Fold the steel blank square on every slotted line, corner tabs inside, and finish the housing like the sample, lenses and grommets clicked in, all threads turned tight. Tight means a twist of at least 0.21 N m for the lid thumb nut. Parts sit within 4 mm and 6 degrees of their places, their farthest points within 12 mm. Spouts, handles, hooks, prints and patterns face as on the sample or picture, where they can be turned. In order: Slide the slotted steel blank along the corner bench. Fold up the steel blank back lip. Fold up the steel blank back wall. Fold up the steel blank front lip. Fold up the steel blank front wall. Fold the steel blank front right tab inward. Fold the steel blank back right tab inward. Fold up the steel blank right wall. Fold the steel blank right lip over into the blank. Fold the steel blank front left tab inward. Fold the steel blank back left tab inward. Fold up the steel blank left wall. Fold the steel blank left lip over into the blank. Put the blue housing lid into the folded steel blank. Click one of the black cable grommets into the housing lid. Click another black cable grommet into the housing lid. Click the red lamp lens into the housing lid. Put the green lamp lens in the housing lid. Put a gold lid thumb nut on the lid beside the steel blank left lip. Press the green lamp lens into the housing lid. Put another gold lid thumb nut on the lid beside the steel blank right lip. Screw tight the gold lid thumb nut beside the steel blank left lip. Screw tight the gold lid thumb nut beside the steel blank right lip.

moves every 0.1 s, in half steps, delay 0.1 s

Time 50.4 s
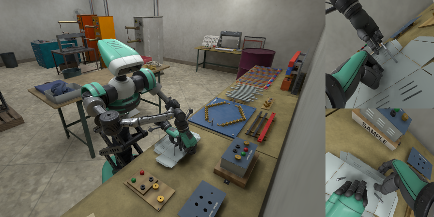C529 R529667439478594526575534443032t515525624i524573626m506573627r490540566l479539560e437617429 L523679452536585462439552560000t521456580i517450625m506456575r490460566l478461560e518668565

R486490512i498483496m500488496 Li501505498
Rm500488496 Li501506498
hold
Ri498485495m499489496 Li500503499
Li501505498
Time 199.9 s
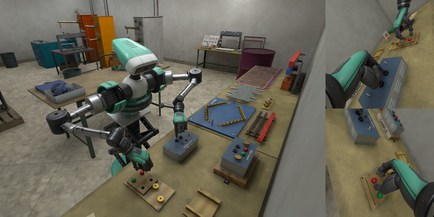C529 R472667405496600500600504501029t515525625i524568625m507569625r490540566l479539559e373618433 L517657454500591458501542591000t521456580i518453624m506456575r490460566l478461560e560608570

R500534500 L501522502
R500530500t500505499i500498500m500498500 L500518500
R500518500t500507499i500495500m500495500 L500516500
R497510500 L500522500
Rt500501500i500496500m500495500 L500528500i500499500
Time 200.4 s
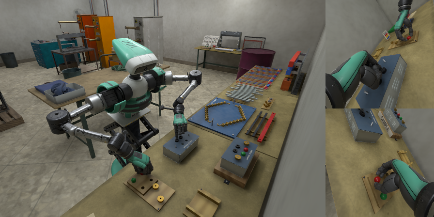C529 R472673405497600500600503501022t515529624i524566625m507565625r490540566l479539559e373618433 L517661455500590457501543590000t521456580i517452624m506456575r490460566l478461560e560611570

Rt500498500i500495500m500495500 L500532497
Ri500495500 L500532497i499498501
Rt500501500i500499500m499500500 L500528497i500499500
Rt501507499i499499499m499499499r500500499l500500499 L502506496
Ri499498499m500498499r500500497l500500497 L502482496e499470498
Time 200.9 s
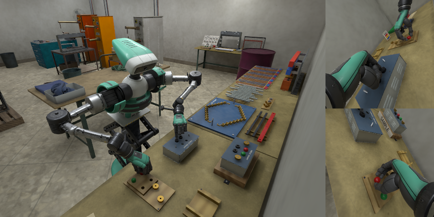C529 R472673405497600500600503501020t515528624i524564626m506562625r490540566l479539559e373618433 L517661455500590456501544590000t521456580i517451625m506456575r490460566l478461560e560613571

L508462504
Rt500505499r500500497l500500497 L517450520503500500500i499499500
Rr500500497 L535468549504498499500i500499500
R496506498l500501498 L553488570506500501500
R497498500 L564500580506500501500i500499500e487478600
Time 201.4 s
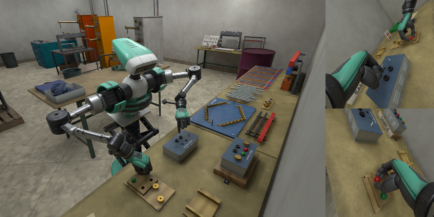C529 R472673405497600500600503501017t515530624i524563625m507561625r490540561l479540555e373618433 L523654462500591459500541591000t521456580i518455624m506456575r490460566l478461560e560605577

R497484500t500505499i500498500r500501498l500501499 L564502580506500501500i500499500
R499464498m500496499 L561504579507500499500
R500446500t499503499i500499500m500497499r500501499 L557502578508500501500i500499500
R509426508 L549502566
R521414519r500501501 L537502547504500499500
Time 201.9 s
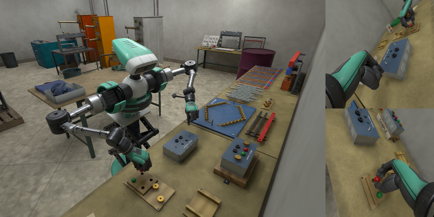C529 R472665405496600500600504501017t515530624i524562625m507562625r490541559l478541554e372618434 L539654482500593464500536593000t521457580i518455623m506456575r490460566l478461560e555601602

R548436538t500504499l501500501 L520502525i500499500e491512526
R571468558500502500500 L508502509503500500500e498510510
R586490569
R587498573500502500500
R587502573500502500500e572454474
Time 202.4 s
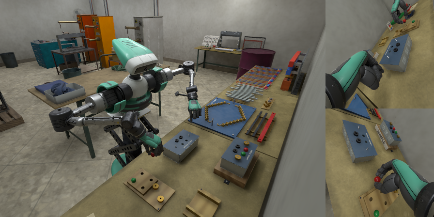C529 R488653417496600500600504500017t515530624i524562625m507562625r490542560l479541555e381611428 L543655487500594466500534594000t521457580i518455623m506456575r490460566l478461560e552603610

R587500573m499496499e579450476
R587498570499502498500t500505499e586452481
R587500570499504498500i500499500r500500499l500500499e595460486
R586500572t500506499e597456495
R587500573502502499500i500498500m500496498
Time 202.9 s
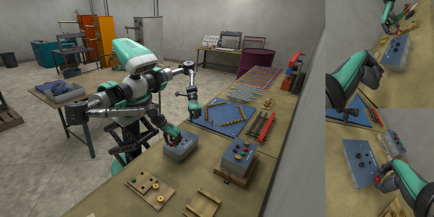C529 R511653436496600500600504497016t515531624i524562625m506561626r490542560l479541554e404599422 L543655487500594466500534594000t521457580i518455623m506456575r490460566l478461560e552604609

R587498570
R583502569500502500500
R559518549499502498500
R534530529e546500508
R512524511e518502503
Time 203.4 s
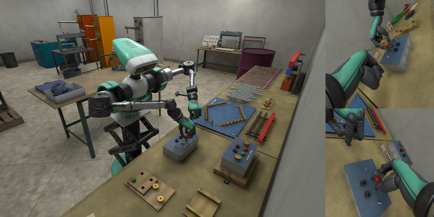C529 R531656452495600500600505496016t515531624i524562626m506561625r490542560l479541554e429591423 L543655487500594466500534594000t521457580i518455623m506456575r490460566l478461560e552604609

Rt500504499i500500499e504498502
R500500500
Rm500497499l500500501
Rr500500501
hold
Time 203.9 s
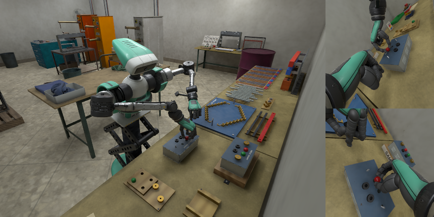C529 R532658453496600500600504496016t515530624i524562625m506561625r490542560l479541554e432591424 L543655487500594466500534594000t521457580i518455623m506456575r490460566l478461560e552604609

hold
R498500501
R498504501
R498508501
R500512500
R500514500
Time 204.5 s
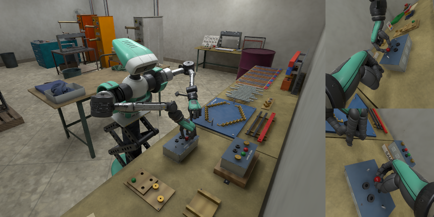C529 R532659453496600500600504496016t515530624i524562625m506561625r490542561l478541555e432592424 L543655487500594466500534594000t521457580i518455623m506456575r490460566l478461560e552604609

R498512501
R498508501
hold
hold
hold
hold
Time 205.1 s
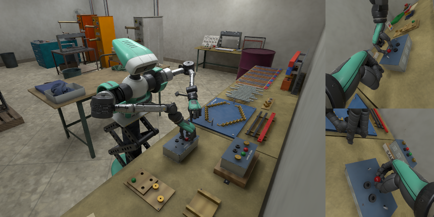C529 R532661453496600500600504496016t515530624i524562625m506561625r490542561l478541555e432593424 L543655487500594466500534594000t521457580i518455623m506456575r490460566l478461560e552604609

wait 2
Rt500502500m500499500
Rt500499500m500499500
Ri500501500m500501500
Rt500499500i500502500m500502500
Rt500498500i500503500m500503500
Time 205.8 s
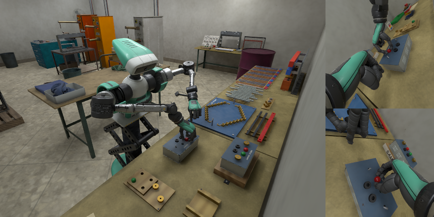C529 R532661453496600500600504496019t515529625i524563625m506562625r490542561l478541555e432593424 L543655487500594466500534594000t521457580i518455623m506456575r490460566l478461560e552604609

R500500500t500497500i500504500m500504500
Rt500496500i500504500m500507500r500500502l500500501
Rm500508500l500499503
Rt500499500i500502501l501498503
Rm501504501r499500502l501499503
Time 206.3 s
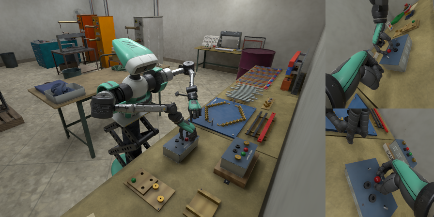C529 R532661453496600500600504496029t515525625i524567625m506569625r490542562l478540557e432593424 L543655487500594466500534594000t521457580i518455623m506456575r490460566l478461560e552604609

R499486498l500500502
R497462497500502500500i500502500m500499500r500500502
R484454487500510500500i500501500m500497500r500499501l500500501
R459466466500522500500r500499501e453486497
R441484448500532500500r500499501e435492494
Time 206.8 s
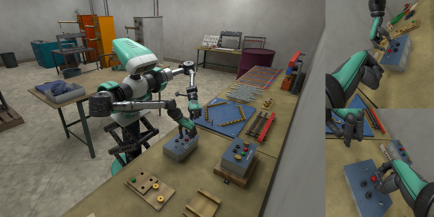C529 R530654451496600500600504491030t515525625i524569625m506570625r490541565l478539560e430591424 L543655487500594466500534594000t521457580i518455623m506456575r490460566l478461560e552604609

R434494440500538500500
R432498440500538500500
R432500440500538500500
R433500441500538500500 L493498485
R433500441498540501500e434516503 L484494459497500500500
